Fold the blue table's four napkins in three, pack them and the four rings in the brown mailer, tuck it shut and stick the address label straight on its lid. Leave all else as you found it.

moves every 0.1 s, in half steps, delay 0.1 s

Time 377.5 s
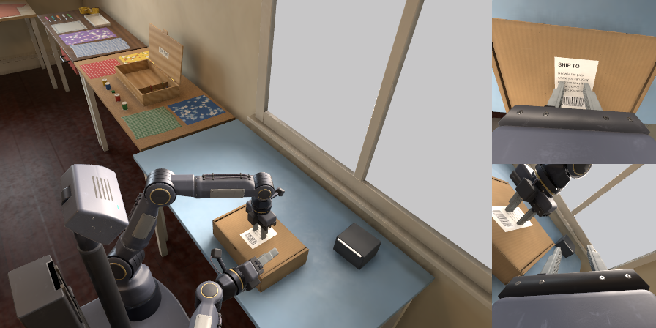C539 R526714408572511569541414470050e477702290 L520748454501600501560500420036e442685445

L493488497
L484486491
L475490483
L470496479
L470500479
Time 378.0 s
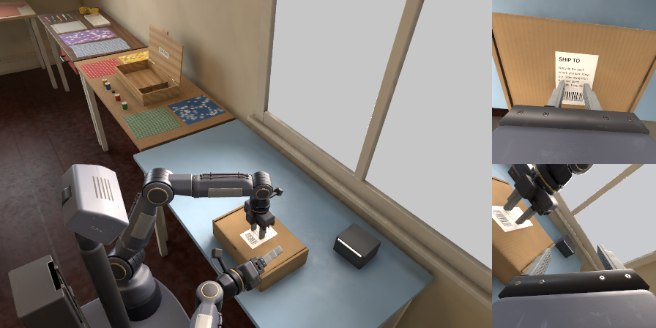C539 R526714408572511569542414470090e477702290 L518746452501600501560500420036e440684444

L473504482
L479506487
L488506493
L494508500
L497508501
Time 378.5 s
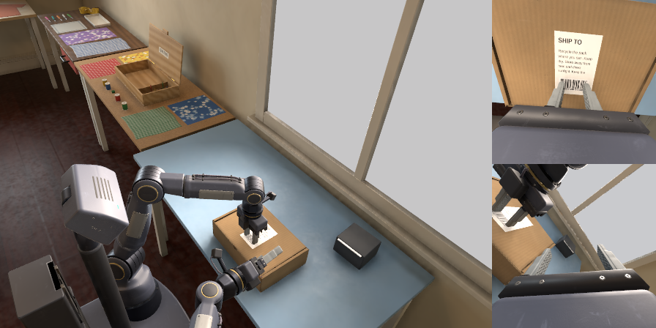C539 R526714408572511569542414470090e477702290 L512748448501600501559500420036e434682444

L497506501
L498504499
L498506499
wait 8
L498498499
L498490499
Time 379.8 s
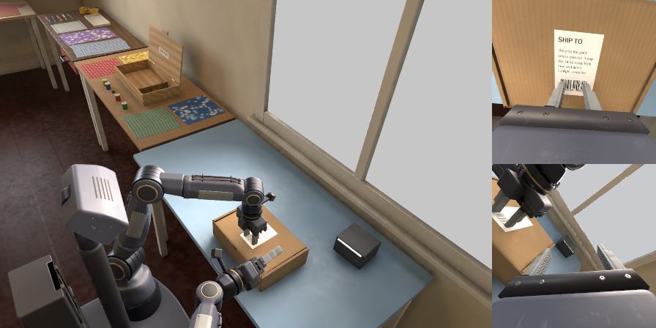C539 R526714408572511569542414470090e477702290 L512748448501600501559500420036e434682444

L497480501
L497474501
L497472501
L497472501
L496472505
